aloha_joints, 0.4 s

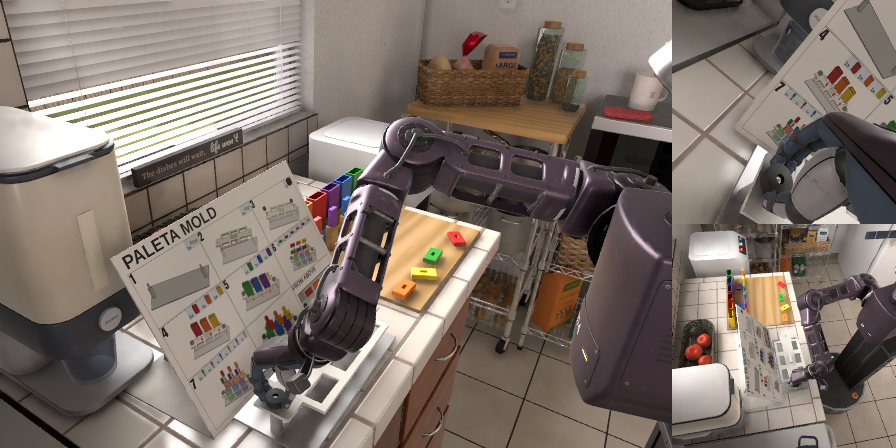R joints 102 0 -120 95 64 -75 122, 503 77 77, 0 1 -100, 95 -30 0, 20, tips 11 22 104, 20 54 105, 6 55 105, -9 35 47, -18 35 43. Torso joints 729. Base. Camera 292 556 643, 23 -85 -48, -96 -28 3
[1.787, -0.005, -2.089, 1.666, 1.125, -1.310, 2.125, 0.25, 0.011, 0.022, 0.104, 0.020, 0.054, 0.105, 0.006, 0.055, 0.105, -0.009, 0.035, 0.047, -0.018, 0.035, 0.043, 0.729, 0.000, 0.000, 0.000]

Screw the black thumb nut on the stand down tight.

[1.797, -0.026, -2.100, 1.648, 1.166, -1.331, 2.154, 0.06, 0.018, 0.052, 0.091, 0.017, 0.038, 0.099, 0.005, 0.041, 0.099, -0.009, 0.036, 0.047, -0.018, 0.035, 0.043, 0.729, 0.000, 0.000, 0.000]
